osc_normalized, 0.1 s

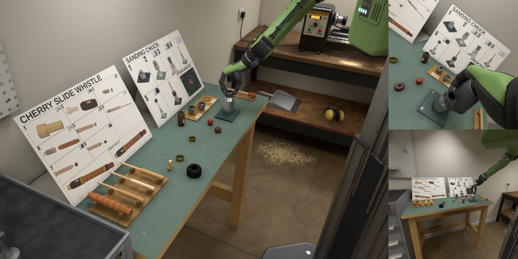R 277 -493 116, 1 1 -100, 81 -59 0, 23, tips 15 28 124, 24 67 125, 6 65 125, -10 42 56. Base. Camera 687 692 741, -18 -82 -55, -98 20 2

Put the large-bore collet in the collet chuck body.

[-0.004, -0.001, -0.017, 0.000, 0.000, 0.028, 0.82, -0.012, -0.013, 0.000, 0.000, 0.000, 0.000, 0.000, 0.006, 0.000, 0.000, 0.000, 0.000, 0.000, 0.000, 0.000]
